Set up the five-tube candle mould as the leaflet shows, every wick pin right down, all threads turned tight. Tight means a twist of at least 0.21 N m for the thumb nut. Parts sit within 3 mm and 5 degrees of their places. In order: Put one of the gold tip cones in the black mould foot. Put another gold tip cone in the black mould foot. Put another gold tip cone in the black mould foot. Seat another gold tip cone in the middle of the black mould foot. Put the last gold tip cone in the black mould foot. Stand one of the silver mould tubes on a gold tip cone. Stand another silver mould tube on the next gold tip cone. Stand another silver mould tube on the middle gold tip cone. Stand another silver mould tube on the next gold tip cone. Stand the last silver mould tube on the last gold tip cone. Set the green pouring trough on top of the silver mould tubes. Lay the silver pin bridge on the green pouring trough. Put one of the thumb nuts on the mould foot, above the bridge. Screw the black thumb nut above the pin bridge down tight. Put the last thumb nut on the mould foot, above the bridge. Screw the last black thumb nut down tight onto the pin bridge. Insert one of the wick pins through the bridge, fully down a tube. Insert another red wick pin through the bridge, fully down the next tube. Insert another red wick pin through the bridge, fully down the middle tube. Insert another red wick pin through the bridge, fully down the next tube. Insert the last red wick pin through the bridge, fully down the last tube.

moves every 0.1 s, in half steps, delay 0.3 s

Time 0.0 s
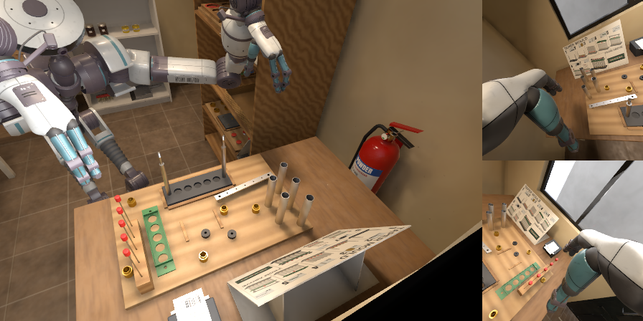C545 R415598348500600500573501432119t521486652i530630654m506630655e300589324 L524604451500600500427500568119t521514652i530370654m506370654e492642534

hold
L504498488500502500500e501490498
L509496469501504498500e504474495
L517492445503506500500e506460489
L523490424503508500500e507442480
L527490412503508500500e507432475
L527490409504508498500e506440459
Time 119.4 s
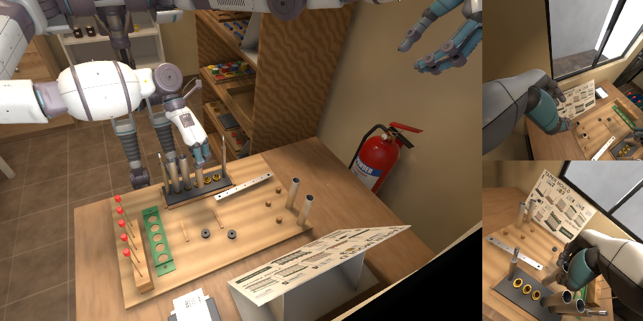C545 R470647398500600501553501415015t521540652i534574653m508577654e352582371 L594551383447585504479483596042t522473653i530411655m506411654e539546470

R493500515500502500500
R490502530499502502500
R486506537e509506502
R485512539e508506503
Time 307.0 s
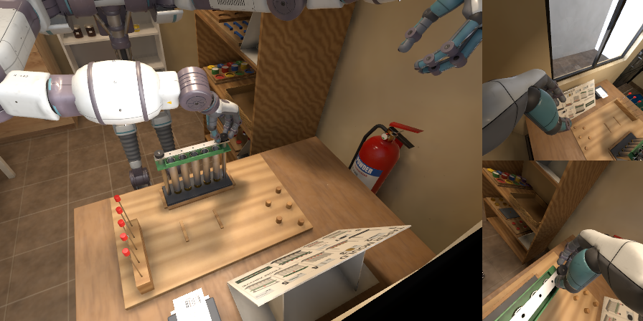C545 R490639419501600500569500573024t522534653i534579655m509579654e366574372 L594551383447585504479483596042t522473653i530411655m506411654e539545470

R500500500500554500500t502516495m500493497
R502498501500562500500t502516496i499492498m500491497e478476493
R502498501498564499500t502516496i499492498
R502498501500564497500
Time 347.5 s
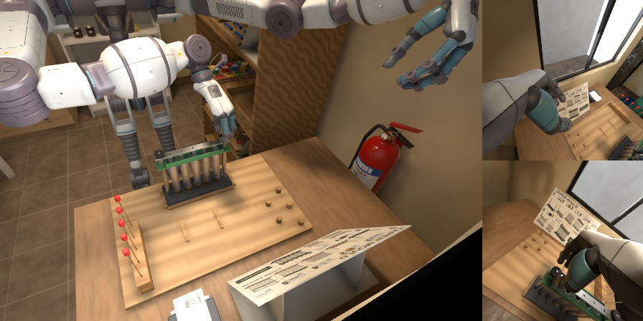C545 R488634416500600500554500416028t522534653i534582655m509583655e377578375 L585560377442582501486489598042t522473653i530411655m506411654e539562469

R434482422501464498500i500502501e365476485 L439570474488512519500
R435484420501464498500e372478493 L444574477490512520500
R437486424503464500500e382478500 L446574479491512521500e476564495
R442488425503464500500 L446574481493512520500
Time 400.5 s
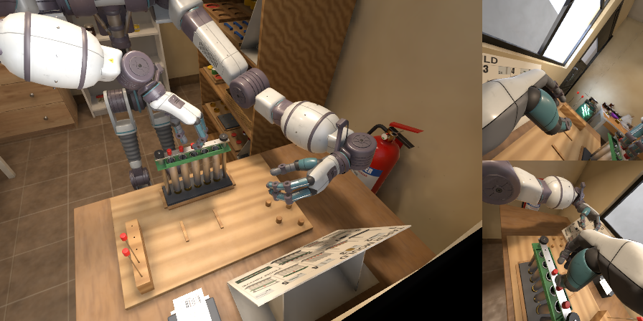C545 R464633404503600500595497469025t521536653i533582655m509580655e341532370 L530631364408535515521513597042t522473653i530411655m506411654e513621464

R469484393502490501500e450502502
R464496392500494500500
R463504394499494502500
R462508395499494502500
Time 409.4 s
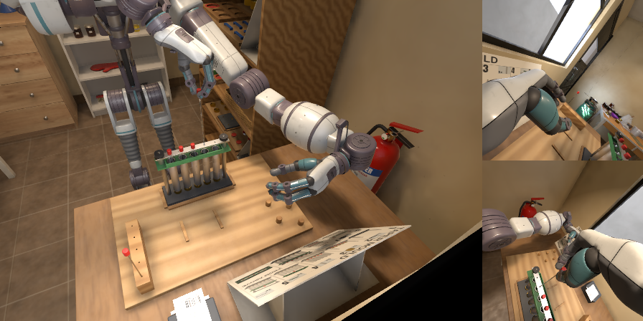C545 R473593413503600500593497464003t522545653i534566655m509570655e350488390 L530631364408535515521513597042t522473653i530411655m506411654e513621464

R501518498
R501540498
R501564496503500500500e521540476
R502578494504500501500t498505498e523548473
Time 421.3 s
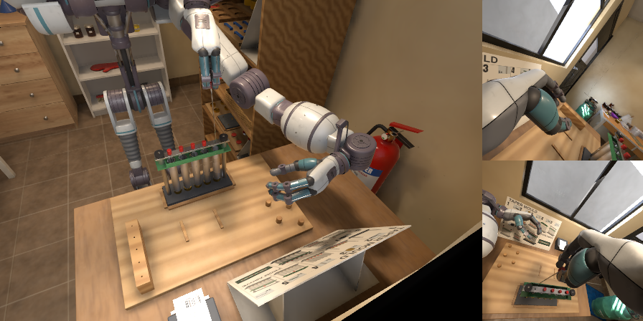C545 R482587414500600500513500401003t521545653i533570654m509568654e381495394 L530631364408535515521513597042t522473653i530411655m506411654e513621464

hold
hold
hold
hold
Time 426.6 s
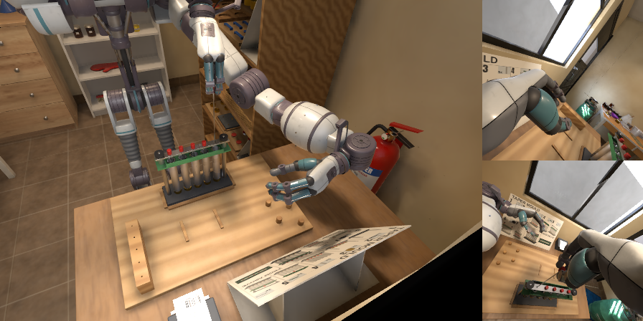C545 R483593416496600496515497401003t521546652i533570654m509568654e387497395 L529632364408535515521513597042t522473653i530411655m506411654e513621464

hold
hold
hold
hold
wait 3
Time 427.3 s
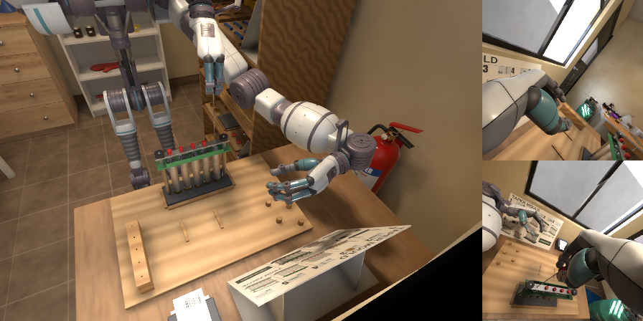C545 R483593416496600496515497401003t521546652i533570654m509568654e387497395 L530631364408535515521513597042t522473653i530411655m506411654e513621464

hold
hold
hold
hold
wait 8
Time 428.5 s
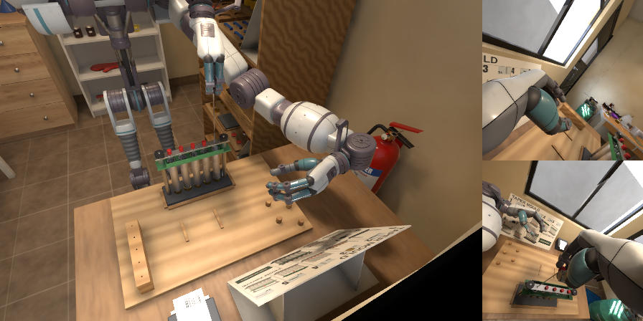C545 R483593416496600496515497401003t521546652i533570654m509568654e387497395 L530631364408535515521513597042t522473653i530411655m506411654e513621464

hold
hold
hold
hold
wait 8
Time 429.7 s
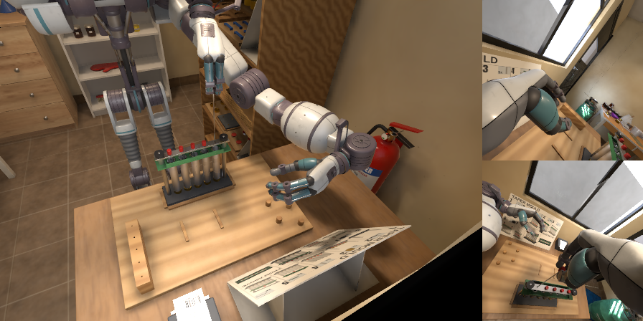C545 R483593416496600496515497401003t521546652i533570654m509568654e387497395 L530631364408535515521513597042t522473653i530411655m506411654e513621464

hold
hold
hold
hold
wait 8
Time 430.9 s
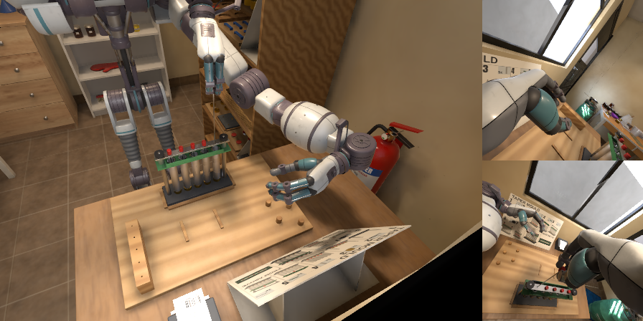C545 R483593416496600496515497401003t521546652i533570654m509568654e387497395 L530631364408535515521513597042t522473653i530411655m506411654e513621464

hold
hold
hold
hold
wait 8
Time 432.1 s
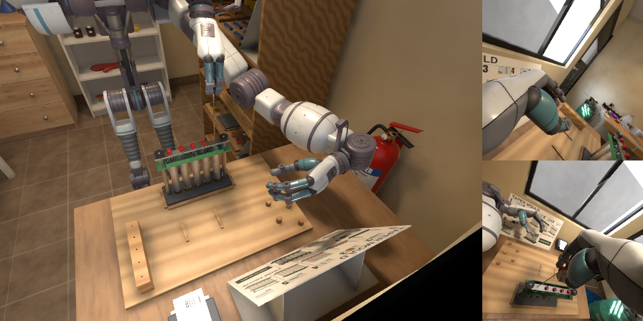C545 R483593416496600496515497401003t521546652i533570654m509568654e387497395 L530631364408535515521513597042t522473653i530411655m506411654e513621464

hold
hold
hold
hold
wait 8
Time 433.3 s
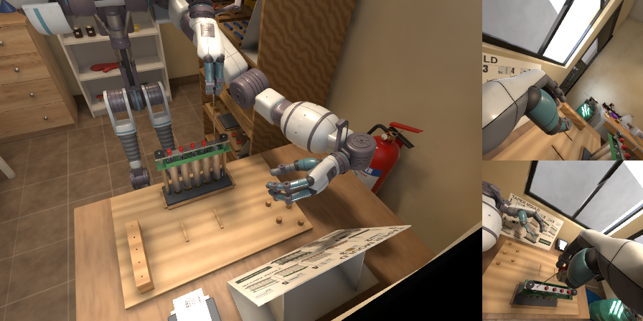C545 R483593416496600496515497401003t521546652i533570654m509568654e387497395 L530631364408535515521513597042t522473653i530411655m506411654e513621464

hold
hold
hold
hold
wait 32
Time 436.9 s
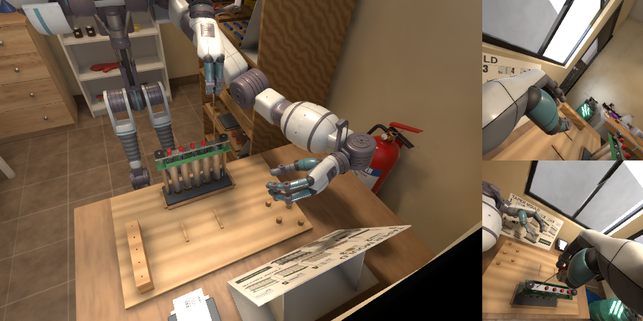C545 R483593416496600496515497401003t521546652i533570654m509568654e387497395 L530631364408535515521513597042t522473653i530411655m506411654e513621464

hold
hold
hold
hold
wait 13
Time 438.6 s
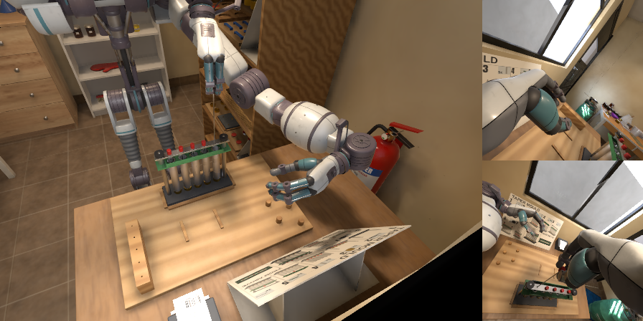C545 R483593416496600496515497401003t521546652i533570654m509568654e387497395 L530631364408535515521513597042t522473653i530411655m506411654e513621464

hold
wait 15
R500518500
R500540500
R500564500
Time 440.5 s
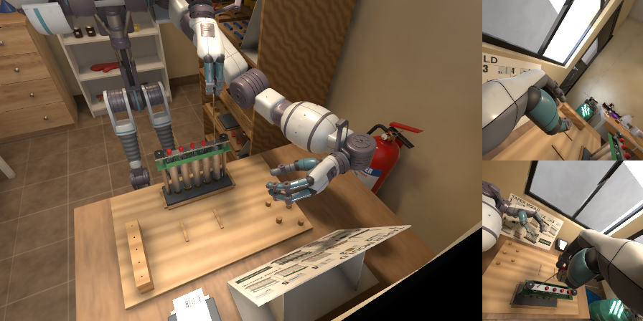C545 R483593416496600496515497401003t521546652i533570654m509568654e387497395 L530631364408535515521513597042t522473653i530411655m506411654e513621464

R498578499501500498500e520536490
R497588500e524540491
R499588502500498497500e527552488
R499590502e522586469
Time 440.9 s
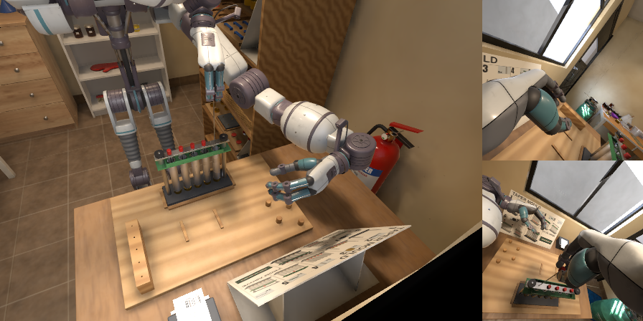C545 R483601416496600496515497401003t521546652i533570654m509568654e390501394 L529632364408535515521513597042t522473653i530411655m506411654e513621464

R500586500e517592468
R500576497e512588474
R501560498e506578479
R499548502e505560486
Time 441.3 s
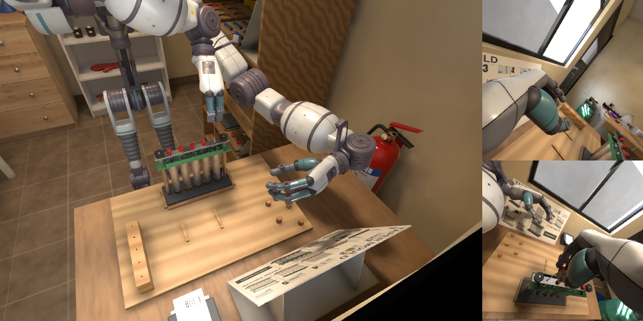C545 R483620416497600497515497401003t521546652i533570654m509568654e395513390 L529632364408535515521513597042t522473653i530411655m506411654e513621464

R498542503
R500534500
R500532500e503536492
R500520500e500532493
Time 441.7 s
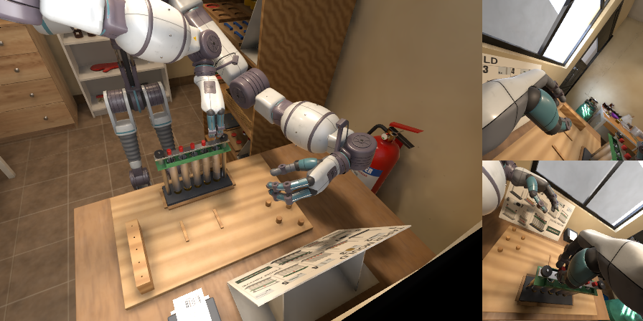C545 R483634416497600497515497401003t521546652i533570654m509568654e397530385 L530632364408535515521513597042t522473653i530411655m506411654e513621464

hold
hold
hold
hold
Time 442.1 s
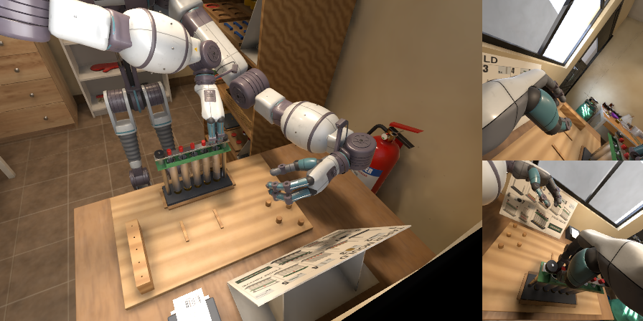C545 R483640416497600497515497401002t521546652i533570654m509567654e397537384 L529632364408535515521513597042t522473653i530411655m506411654e513622464

Rt501503500m500499500
Rt500501500i500499500m500499500
Rt500499500i500501500m500501500
hold
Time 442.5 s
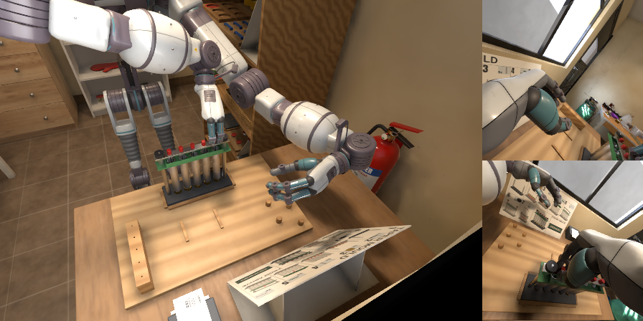C545 R483640416497600496515497401003t521546652i533570654m509568654e397536384 L529631364408535515521513597042t522473653i530411655m506411654e513621464

Ri500501500m500502500
Rt500499500i500501500m500502500
Rt500497500i500503500m500504500
Rt500494500i500507500m500509500
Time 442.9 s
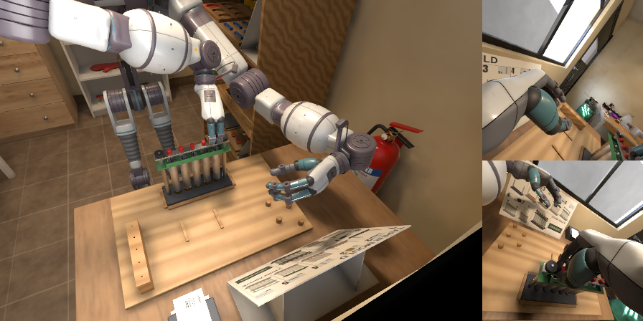C545 R483640416497600496515497401005t521544653i534571655m509568654e397536384 L529632364408535515521513597042t522473653i530411655m506411654e513621464

Rm500509500
Ri500504500m500506500
R500498500i500501500
R500488500
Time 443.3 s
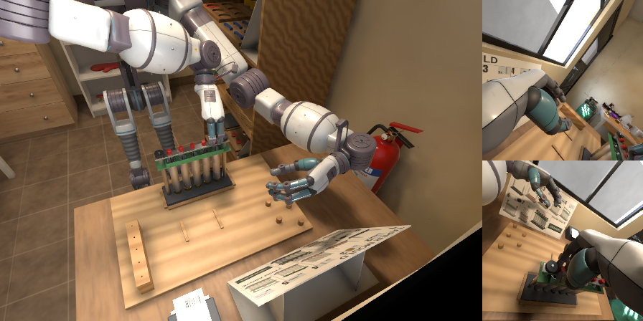C545 R483640416497600496515497401012t521542653i534575655m509573654e397536384 L530631364408535515521513597042t522473653i530411655m506411654e513621464

R495476496t501497501i500502500m500502500
R479470484500492500500t501494501i500505500m500505500
R460474470500484500500t500491500i500508500m500508500
R436476451503474500500t500489500i500510500m500510500e401464465
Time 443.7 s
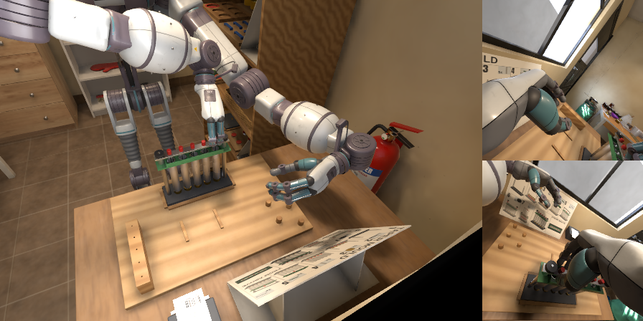C545 R483639416497600496516497401020t521538653i534579655m509579654e397536384 L530632364408535515521513597042t522473653i530411655m506411654e513621464

R419474441503468500500t500490500i500510500m500510500e370460459
R411472435503466500500e351464461
R410476436503464500500e340474468
R410478436503464500500e335478479
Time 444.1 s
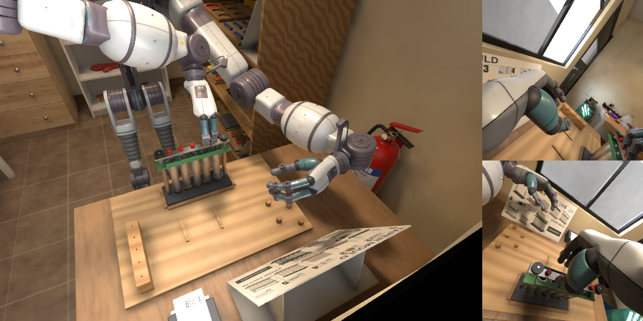C545 R475633410498600496526497404036t521530653i534586655m509587654e384530379 L530632364408535515521513597042t522473653i530411655m506411654e513621464

R410480436503466500500t500499500e332482489
R407482437503466500500e333488501
R406482438503466500500e333492513
R405482440503468500500e341496524
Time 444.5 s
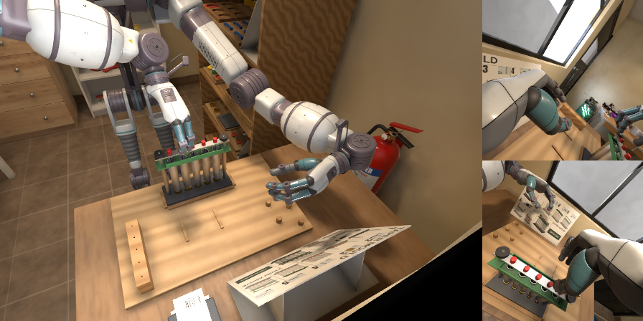C545 R456628397499600497551498414049t521523653i534593655m509593654e352524373 L529631364408535515521513597042t522473653i530411655m506411654e513621464

R408482439503470500500
R405490443504474501500e348530534
R405490443503476500500e356540541
R407492441503480500500e368546545
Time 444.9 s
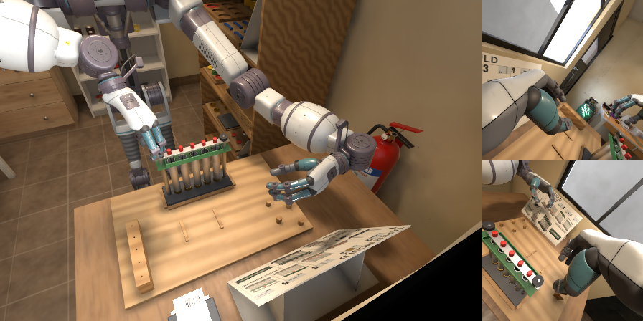C545 R437624384500600498570499429050t521523653i534593655m509593654e317521375 L530631364408535515521513597042t522473653i530411655m506411654e513621464

R411494445503484500500e389540546
R431494455502488501500e419538536
R454492468502492501500e445536526
R477500485e473524512
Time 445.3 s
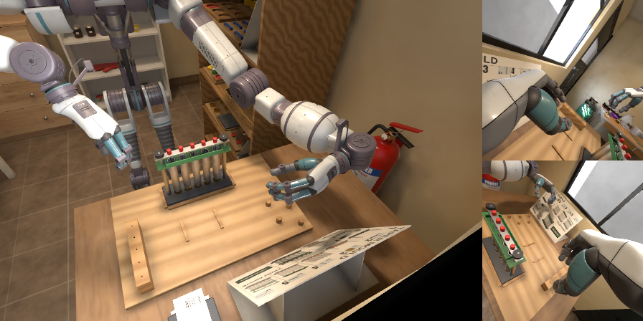C545 R417622373501600500582500443050t521523653i534593655m509593654e287529384 L529632364408535515521513597042t522473653i530411655m506411654e513621464

R493500492
hold
hold
hold
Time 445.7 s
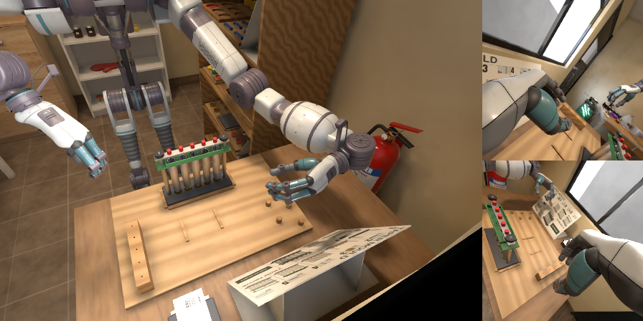C545 R406621366501600502586500448050t521523653i534593655m509593654e273536390 L529631364408535515521513597042t522473653i530411655m506411654e513621464

hold
hold
hold
hold
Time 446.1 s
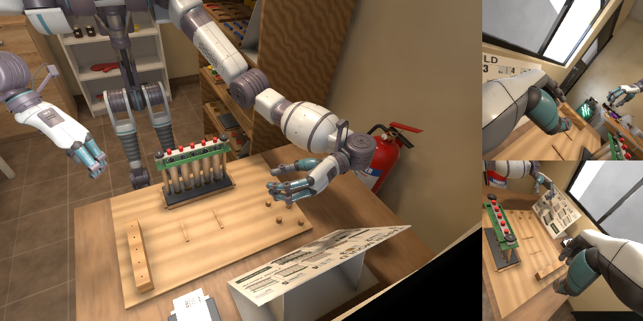C545 R407621365501600502586500448050t521523653i534593655m509593654e274536390 L530632364408535515521513597042t522473653i530411655m506411654e513621464

hold
hold
hold
hold
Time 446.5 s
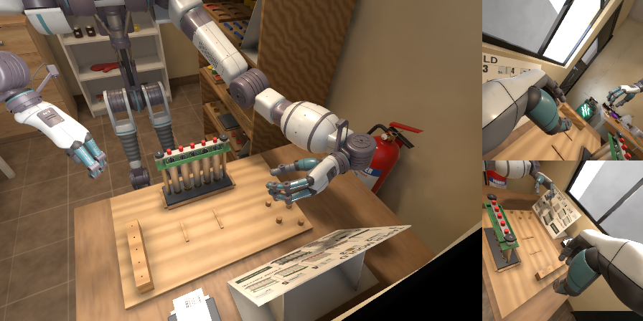C545 R406621365501600502586500448050t521523653i534593655m509593654e274536390 L530631364408535515521513597042t522473653i530411655m506411654e513621464

hold
hold
hold
hold
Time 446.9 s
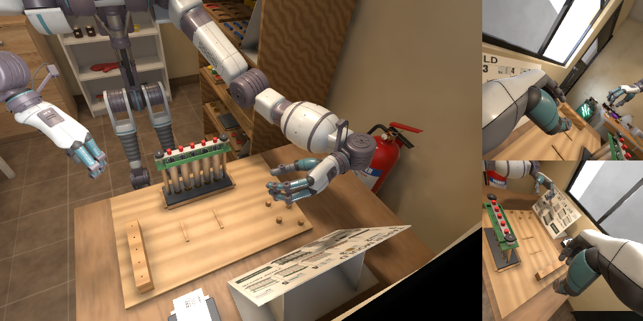C545 R406621365501600502586500448050t521523653i534593655m509593654e274536390 L530631364408535515521513597042t522473653i530411655m506411654e513621464

done
